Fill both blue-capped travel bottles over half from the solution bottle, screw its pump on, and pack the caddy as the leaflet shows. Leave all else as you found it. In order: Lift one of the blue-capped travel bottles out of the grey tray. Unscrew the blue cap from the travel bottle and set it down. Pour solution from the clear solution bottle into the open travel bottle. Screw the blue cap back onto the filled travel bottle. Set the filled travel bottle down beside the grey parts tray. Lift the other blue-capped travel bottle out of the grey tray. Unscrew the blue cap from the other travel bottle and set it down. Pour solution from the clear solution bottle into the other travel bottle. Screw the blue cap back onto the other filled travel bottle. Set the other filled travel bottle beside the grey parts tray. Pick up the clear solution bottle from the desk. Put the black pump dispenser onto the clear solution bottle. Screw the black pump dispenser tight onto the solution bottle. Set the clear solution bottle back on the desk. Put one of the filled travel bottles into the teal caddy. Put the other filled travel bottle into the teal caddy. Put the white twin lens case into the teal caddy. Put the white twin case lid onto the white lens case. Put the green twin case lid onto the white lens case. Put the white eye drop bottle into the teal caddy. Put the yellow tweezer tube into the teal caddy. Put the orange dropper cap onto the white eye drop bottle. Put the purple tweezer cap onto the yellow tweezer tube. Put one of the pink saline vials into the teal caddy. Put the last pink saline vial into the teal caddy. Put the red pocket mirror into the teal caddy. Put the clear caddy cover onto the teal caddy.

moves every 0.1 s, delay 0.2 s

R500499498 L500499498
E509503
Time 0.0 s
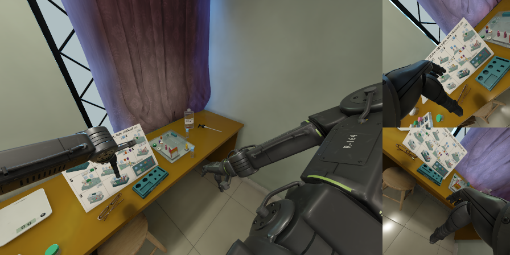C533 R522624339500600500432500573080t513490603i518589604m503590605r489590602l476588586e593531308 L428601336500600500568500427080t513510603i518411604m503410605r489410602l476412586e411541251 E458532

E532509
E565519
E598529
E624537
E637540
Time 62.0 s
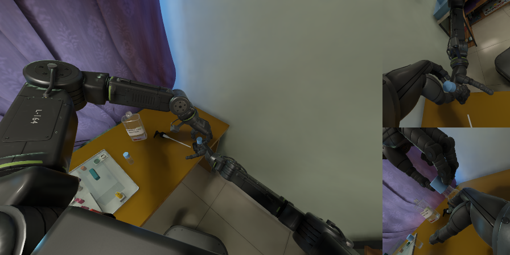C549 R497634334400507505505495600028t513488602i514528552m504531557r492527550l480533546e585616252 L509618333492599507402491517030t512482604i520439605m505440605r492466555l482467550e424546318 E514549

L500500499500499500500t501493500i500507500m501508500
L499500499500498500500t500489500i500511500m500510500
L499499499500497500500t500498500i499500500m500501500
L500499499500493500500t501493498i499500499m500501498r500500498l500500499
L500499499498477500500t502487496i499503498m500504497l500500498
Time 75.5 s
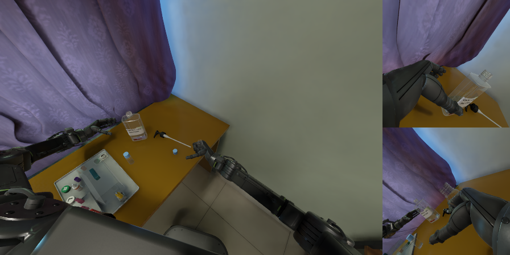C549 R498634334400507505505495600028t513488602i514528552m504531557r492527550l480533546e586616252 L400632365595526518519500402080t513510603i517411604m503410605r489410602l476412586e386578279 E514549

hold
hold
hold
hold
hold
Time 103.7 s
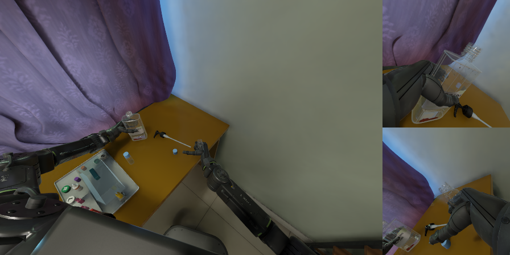C549 R499635339414514549549502587028t513488602i514528552m504531557r492527550l480533546e572626239 L425639371593527523522508403048t514492605i517430605m502431606r489432603l476432591e390584281 E514549

Lt499511500i501490500m501488499r500487499l500490496
Ll500494497
Lt499502500
hold
hold
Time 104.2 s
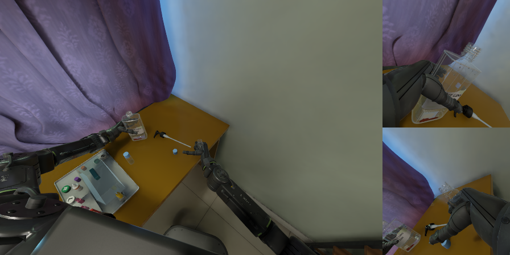C549 R499635339414514549549502587028t513488602i514528552m504531557r492527550l480533546e572626239 L425639371593527523522508403080t513507604i518414605m503415605r489414602l477417588e390584281 E514549

hold
hold
hold
hold
L499498498
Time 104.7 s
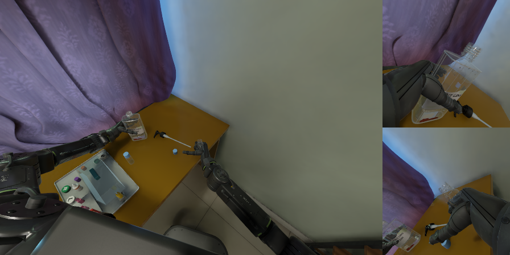C549 R499635339414514549549502587028t513488602i514528552m504531557r492527550l480533546e572626239 L425639371593527523522508403080t512507604i518414605m503415605r489414602l477416588e390584281 E514549

L488495495i500500499
L475491492
L463488489i500499500
L457486488
L459487489
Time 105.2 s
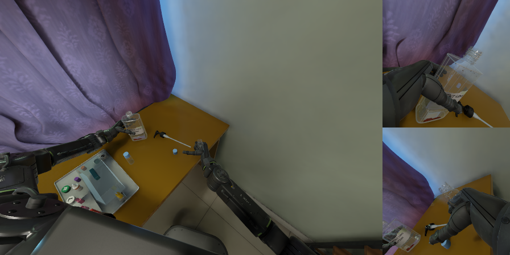C549 R499635339414514549549502587028t513488602i514528552m504531557r492527550l480533546e572626239 L421638370593527523522509403079t512507604i518415605m503415605r489414602l477416588e389583280 E514549

L466488490
L480492493i500501500
hold
L498498498
hold
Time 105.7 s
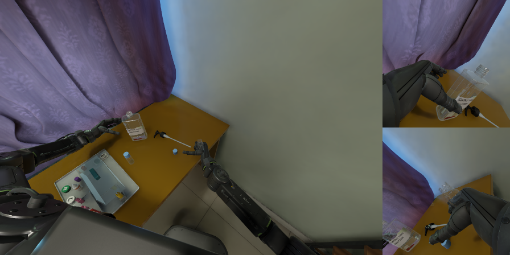C549 R499635339414514549549502587028t513488602i514528552m504531557r492527550l480533546e572626240 L405633366593527523522508403080t512507604i518414605m503415605r489414602l477416588e386579278 E514549

hold
L501499499
Li500499500r500502501
Lt500501500i501498500m501499501r500518500l501505502
Lt500503499i502497499m501497500r501543486l502527502
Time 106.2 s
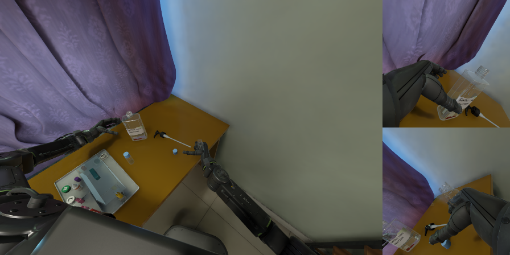C549 R499635339414514549549502587028t513488602i514528552m504531557r492527550l480533546e572626239 L405633366593527523522508403080t512507604i518415605m503415605r489414602l477416588e386579278 E514549

Lm502496500r502548465l506548486
Lr502529458l505542465
Lr501510472l504520463
hold
Lr500500498l500499491
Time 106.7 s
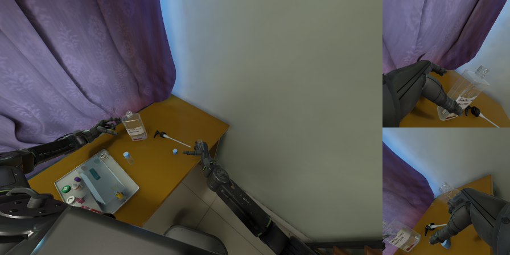C549 R499635339414514549549502587028t513488602i514528552m504531557r492527550l480533546e572626239 L405633366593527523522508403080t512510603i519414605m505411605r491466564l483468566e386579278 E514549

Lr500500498
hold
Lr500500498l500500499
Lr500500498l500500499
hold
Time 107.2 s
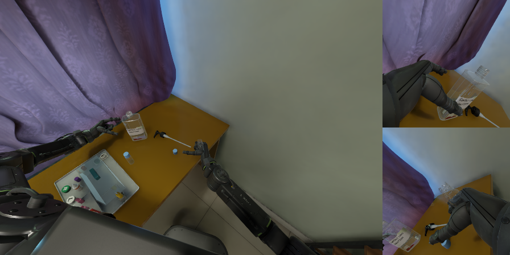C549 R499635339414514549549502587028t513488602i514528552m504531557r492527550l480533546e572626239 L405633366593527523522508403080t512510603i519414605m506410605r491466558l482467551e386579278 E514549

hold
hold
hold
hold
hold
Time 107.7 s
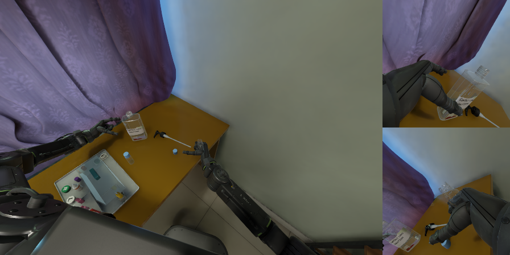C549 R499635339414514549549502587028t513488602i514528552m504531557r492527550l480533546e572626239 L405633366593527523522508403080t512510603i519414605m506410605r491466556l482467550e386579278 E514549

hold
hold
hold
hold
hold
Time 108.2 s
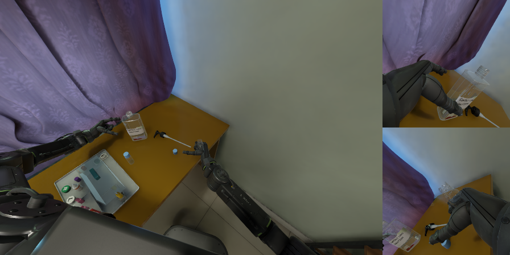C549 R499635339414514549549502587028t513488602i514528552m504531557r492527550l480533546e572626239 L405633366593527523522508403080t512510603i519414605m506410605r491466556l482467550e386579278 E514549

hold
L506490490499500501500t500491501i500503500m500504500
L511480479497500503500t500486501i500509500m500510500
L517468466495500504500t500485501i501510500m500512500
L523460457493501505500t500488500m500512500
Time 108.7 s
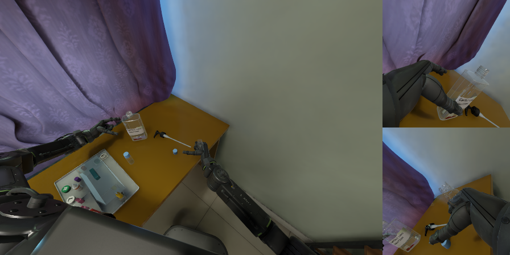C549 R499635339414514549549502587028t513488602i514528552m504531557r492527550l480533546e572626239 L405632365593528523522508403080t512508604i519415606m506411605r491466556l482467550e385578278 E514549

L531458453491501507500t500489500i500508499m500512500
L539459451490503509500t500493500i500510500m500512500
L546464452489504511500t500492500i500502500m500502500r500500499
L551469454489506513500t502474494i499509499m500509498r500500498l500500498
L557475458489507516500t500499500i500504500m500503500r500500499l501500500
